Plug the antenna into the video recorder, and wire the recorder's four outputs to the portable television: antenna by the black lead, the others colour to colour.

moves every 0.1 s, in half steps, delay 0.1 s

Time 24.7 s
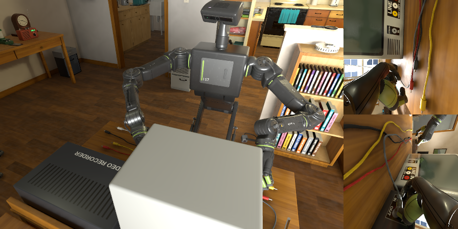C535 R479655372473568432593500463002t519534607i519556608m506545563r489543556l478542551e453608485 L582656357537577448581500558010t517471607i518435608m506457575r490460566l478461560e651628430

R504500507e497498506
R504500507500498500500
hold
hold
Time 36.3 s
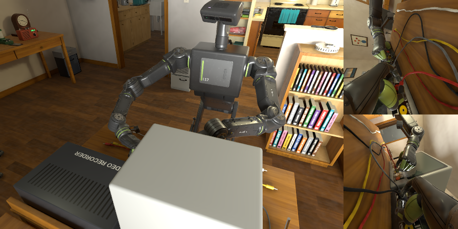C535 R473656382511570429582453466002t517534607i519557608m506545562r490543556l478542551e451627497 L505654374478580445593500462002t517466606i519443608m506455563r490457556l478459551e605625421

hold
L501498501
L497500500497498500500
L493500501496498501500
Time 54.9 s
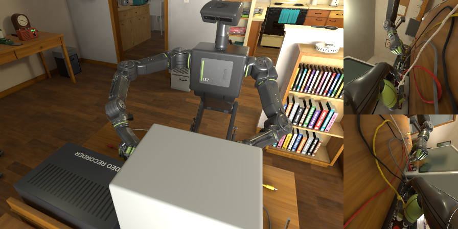C535 R460654388477581446592500460002t517534607i518556609m507545562r490543556l478541551e445603496 L510655371443571458582547467002t518466607i518443608m507455562r490457556l478459551e617637425

hold
hold
R501498499 L500498500499498501500
R500500494e507498487 L496496499496498501500
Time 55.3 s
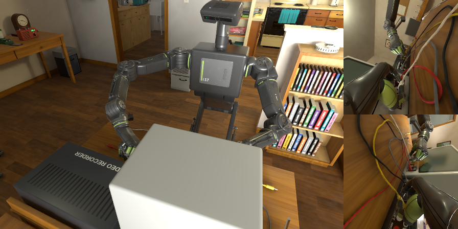C535 R460655387477580445592500460002t517534607i518556608m507545562r490543556l478541551e445603495 L510655371443570458582547468002t518466607i518443608m507455562r490457556l478459551e617637425

R500502494 L492496497494498503500
R501504493 L493496496494496503500
R500504494 L494500497496498501500
R501498493 L494496497496500501500
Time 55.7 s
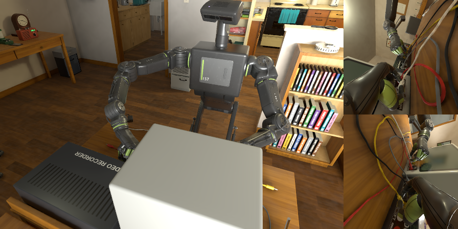C535 R460656386477581446592500460002t517534607i518556608m507545562r490543556l478541551e447603493 L508655370443568454582547467002t518466607i518443608m507455562r490457556l478459551e616637426

R500498494 L494496497
R501500496 L497498497
R501500496 L499496496
R501498496 L500496497
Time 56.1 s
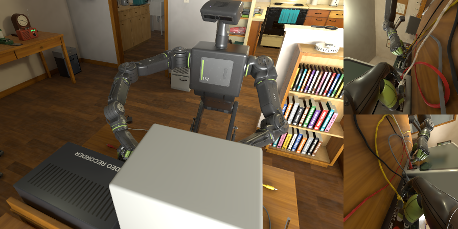C535 R459656384477581445592500460002t517534607i518556608m507545562r490543556l478541551e448604492 L506655369443567453582547467002t518466606i518443608m507455562r490457556l478459551e614637426

L500496497
R501496499
hold
R500498500t499507497i501493496 L501498499
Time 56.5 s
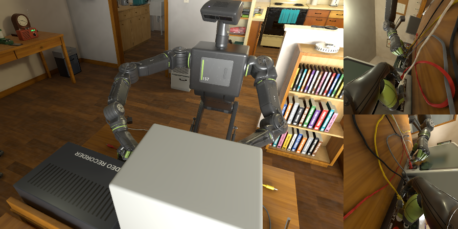C535 R459656384477581446592500460002t518533607i518556608m507545562r490543556l478541551e448604491 L506655369442567453582547467002t518466606i518443608m507455562r490457556l478459551e613637426

Rt500508496i502492495 Li501506497
Rt500509495i502491495 Lt500493496i501507496
Rt500510495i502490494 Lt500491496i502508496
R501498499499500501500t501516491i503485490m500500501 L501498499t501486493i503512493m500500501r500500501l500500501
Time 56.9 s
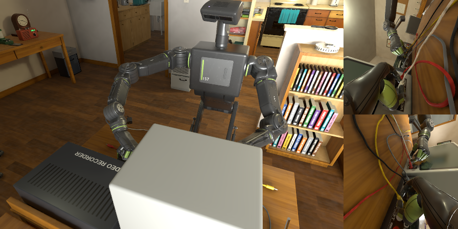C535 R459656384477580445592500460002t518534607i519556608m507545562r490543556l478541551e448604491 L506655368442567453582547467002t518466606i519443608m507455562r490457556l478459551e613637426

R499496496496500501500t502521487i504480486 L501498496496498501500t502480488i504518488
R497494494494500503500t502522486i505480485 L501496493494496503500t502479486i505519486
R496494493493500504500i505479485 L503496492494496503500t502478486i505520486r500500499
R497496494493500504500 L503496492494496503500
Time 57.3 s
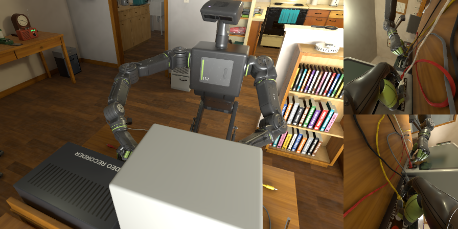C535 R459656383475578443592500460002t518533607i519556608m507545563r490543556l478541551e448605492 L506655367442565450582547467002t519466607i519444608m507455563r490457556l478458551e613637426

R494494494492500503500 L501498493494496503500
R494494491492500503500 L501498490494496503500
R494496491490500504500 L501498490493496501500
R493496490491502506500 L500498489493496501500
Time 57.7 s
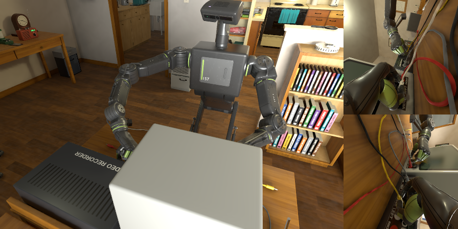C535 R458656382474574438592499461002t519533607i519556608m507545563r490543556l478541551e447606493 L506655367443562446582547466001t520466607i519444608m507455563r490457556l478458551e613638427

R493496490493502504500 L500498486494496503500
R493496487494500503500 L501498484
R493496487496500501500 L500498486
R494496489 L499498487499498501500
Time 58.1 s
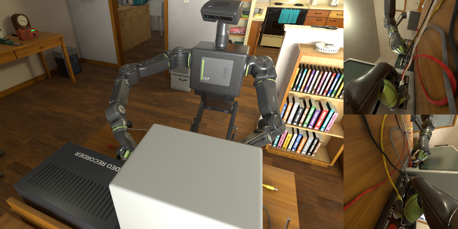C535 R458655381473572436592500461002t519533607i519556608m507545563r490543556l478541551e447607493 L506654365443560444582547466001t520466607i519444608m507455563r490457556l478458551e612639428

R492496486 L500498486
L499498484
hold
hold
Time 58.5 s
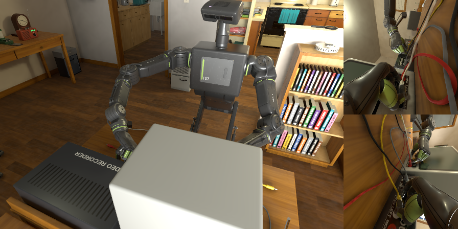C535 R458655381473571436592500461002t519533607i519556608m507545563r490543556l478541551e448607492 L506654365442559444581547466002t521466607i519444608m507455563r490457556l478458551e611639428

R494498491 L501498490
R496498496t499522485m500500499 L501498496t499478486l500500499
R499498499 L503498500
R500498503 L504498504
R500498503
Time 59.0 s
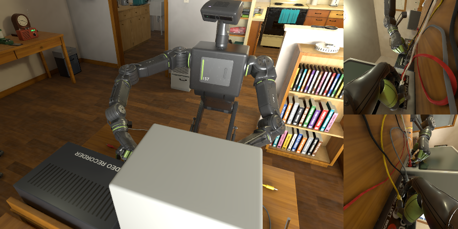C535 R458655381472571435592499460002t519534607i519556608m507545562r490543556l478541551e447607494 L506654365443559443582547467002t520466607i519444608m507455563r490457556l478458551e613640428

Lt499479486i504518487m500500499
Lt498484490i503515491r499499499l500499500
Lt497488493i502511494m500499498l500499499
L503498503t498489494i502510494m500500499l501500500
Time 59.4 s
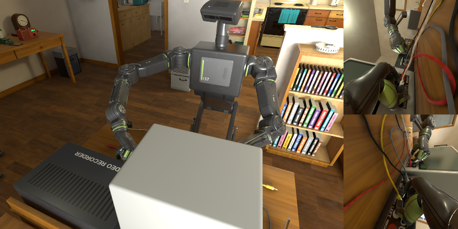C535 R458655381472571435592499460002t518534607i519556608m507545562r490543556l478541551e447607494 L506654365443559443582547467001t518466607i519443609m507455562r490457555l477458550e613640428

hold
Rt500520487i504481486 Lt500491495i502510494m500500501r500500501l500500501
Rt500510495i502491495 Lt500496498i500505498r500500501l500499500
Rt500499500i500501500 Lt500501500i499500500m500499500r500500499
Rt500497500i499502500 Lt501503500i500497500m500500499r500500499l500500499
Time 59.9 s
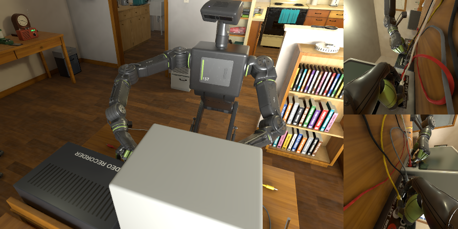C535 R458655381472571435592499460001t517534607i519556609m507545562r490543556l478541551e447607494 L506654366443559443582547467001t516465606i518443609m507454562r490457556l477457550e613640428

Rt501494502i499505500 Lt501505501i500495500
Rt501495500i499507499m500499504r500499502l500499502 Lt500504500i499496500
Rt500500499m500499506r500498506l500498505 Lt500501500i499496500m500501504r500500503l500500502
Ri500502500m500500506r500499504l500499504 Lt501499500i500498499m500501506r500501504l501501504
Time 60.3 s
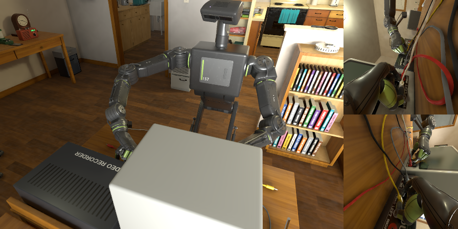C535 R457655381472571435592500460009t518529608i518562608m507544565r490542557l478541552e447607494 L506655366443559443582547467008t516470607i518439609m507454561r490457555l477458550e613640428

Rm500500506r500500505l501499506 Lt501499500m500502508r500502507l501502505
R506492506m500500506 L507492504m500501508r500501504l502503506
R507484513m500499505r500500502l501499503 L514486511r500502504l501501503
R508474528500504500500r500500502e483468525 L530476521501494496500m500500504r500502504l500500502
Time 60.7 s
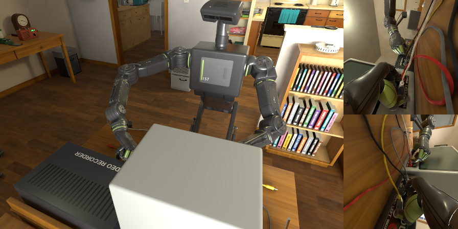C535 R458655382472571435592500460008t517531606i518563608m507544573r490542563l479539559e446606495 L507654366443559443582547467007t517469607i518437608m507457571r490459561l478461556e616639428

R510466547500510500500l500500501 L548470528503486492500l500500502e571474486
R505462559501516499500r500499501 L562466528503482492500r500500502l501501503e571484497
R493470572501520499500r500499501 L578474519506476489500r500499501l501500501e564500510
R477486582503524497500t500498500i500502500 L591486503509470486500t500502500i499498500r500499501l501500501
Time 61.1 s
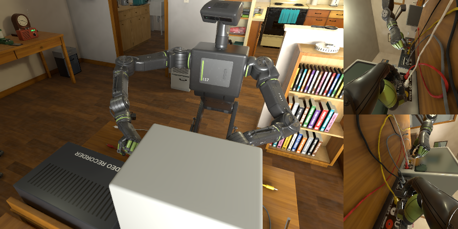C535 R458648392467571438588500452007t517531606i518563608m507543574r490541565l479539560e440593507 L518648371453563439588542477007t517469607i518437608m507457574r490460565l479461559e631636427

R470494586503528497500r500499501 L599490495507466484500
R469496585503528497500t500498500 L598492493507466484500
R469496585504526496500 L599494492509468483500
R466498585503526497500 L598496493509468483500
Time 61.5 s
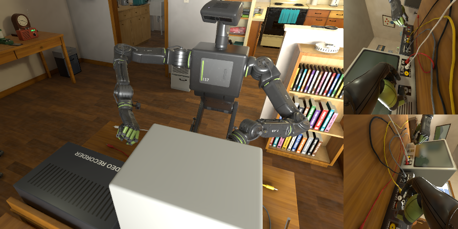C535 R451647412456573447576499435010t517529606i518565608m507543574r490540566l479539560e436589524 L541647370477571433595532502010t517471607i517435608m507457574r490460566l479461560e643637431

R464500586503528497500 L599498492507466482500
R464500586503528497500 L599500492507466482500
R464502583503528497500 L599500492509468483500
R464502586503528497500 L600500493509468483500
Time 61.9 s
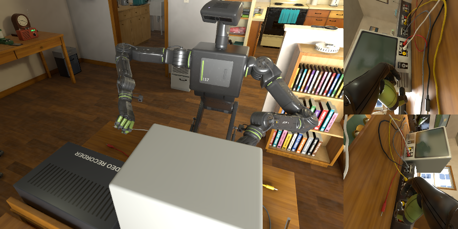C535 R442647431448575459561499421010t517529606i518565608m507543574r490540566l479539560e435594544 L564647368504576435594519527010t517471607i517435608m507457574r490460566l479461560e653634434

R466504585503526497500 L598502493507468482500
R467510581504526499500 L595506493506468483500
R474526565504526499500 L579522495506470486500
R483538545501520499500 L554538497507474487500
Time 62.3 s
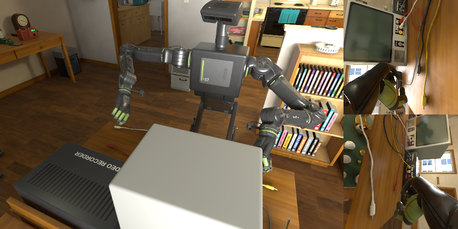C535 R434649449442576471544500410010t517529606i518565608m507543574r490540566l479539560e438600559 L586648366528577443586506550010t517471607i517435608m507457574r490460566l479461560e660631437

R491538523500512500500 L528540497504484490500
R499530507 L510532499501494496500
R500514500501502501500 L503518500
R500504500
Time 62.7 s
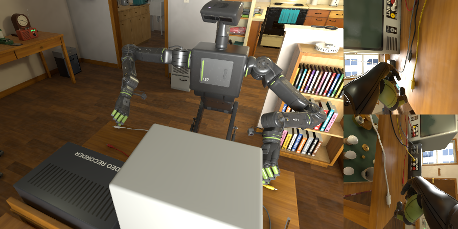C535 R432657454440577476537500407010t517529606i518565608m507543574r490540566l479539560e438600560 L591656366538577448581500558010t517471607i517435608m507457574r490460566l479461560e659633438

hold
hold
hold
R501510501500502500500 L501512499
R500522503499506499500 L501526499
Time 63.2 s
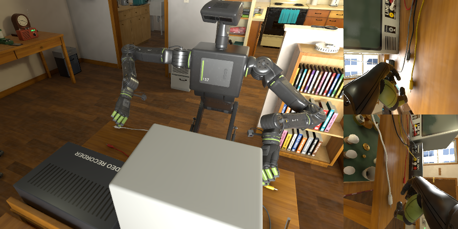C535 R432657454440576477536500407010t517529606i518565608m507543574r490540566l479539560e438600559 L591657366538577448581500558010t517471607i517435608m507457574r490460566l479461560e659633438

R500530503499508499500 L501534499
R500532503501508499500 L501532499499500501500
R501524501 L503526500
R501514501 L501516501
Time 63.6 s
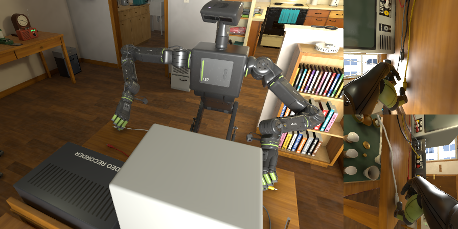C535 R432664454440577480531500405010t517529606i518565608m507543574r490540566l479539560e437600556 L592664366537577448581500559010t517471607i517435608m507457574r490460566l479461560e660636440

R500506503 L501506501
L501502501
hold
Ri499500500
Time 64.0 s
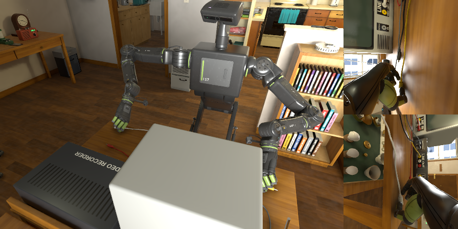C535 R432665454439577480531500405010t517529606i518565608m507543574r490540566l479539560e437600556 L592665366537577448581501558010t517471606i517435608m507457574r490460566l479461560e660636440

Li500500499
Lt501500500
Rt501505500i501495500 L500502500t501495500i501505500
hold
Ri501495500
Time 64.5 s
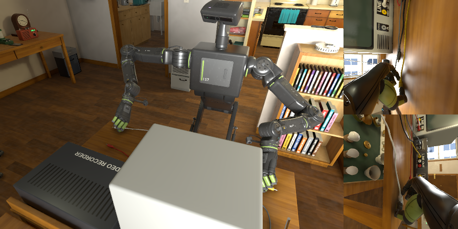C535 R432665454440577480531500405005t517532606i518562608m507543574r490540566l479539560e437600556 L592665366537577448581501558005t517468606i518438608m507457574r490460566l479461560e660636440

Rt500502500i500495500 Li500505500
Ri500495500 Li500505500
Ri500498500 L501502501t500498500i500502500
R499500501t501501498i501497498m500500499r500500499l500500499 Lt501499498i501503498m500500499r500500499l500500499
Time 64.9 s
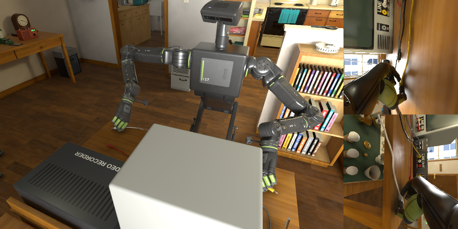C535 R432665454440577480531500405002t517534606i518559608m507543574r490540566l479539560e437600556 L591665366537577448581501558002t517466606i518441608m507457574r490460566l479461560e660636440

Rt501506496i501493496m500500497r500500497l501500497 L501500501t501494496i501507496m500500497r500500497l500500497
R501496501t501509495i502490495 L501498501t501491494i502510494
R504488501t501506498i501495498m500500497r500500497l501501497 L499488501t501492497i501507497m500500497r500500497l501500497
R508478500t500503498i500498499m500500497r500500497l501500497 L496478504t501494498i501505498m500500497r500500497
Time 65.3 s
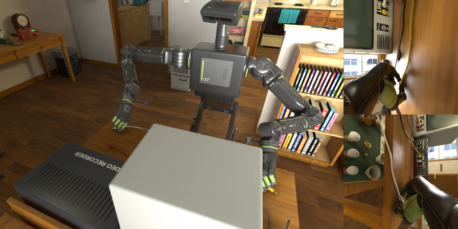C535 R432665454439577480531500405001t518534606i519557607m507543571r490540563l479539557e437600557 L591665366537577448581500559001t518466606i518442607m507457571r490460563l479461556e659636440

R513468499496494499500m500500497r500500497l500500498 L491468506500506503500t501496498i501504499m500500497l501499498
R517460497493486496500m500500497r500500497l500500498 L487462507500514506500m500500497r500500497l500500498
R517464497493484493500t501505498i501495498m500500497r500500497l500500498 L487464507500516508500m500500497l500500498
R513472499494486494500 L490472507500514508500t500495498i500505498m500500497r500499497l500500498
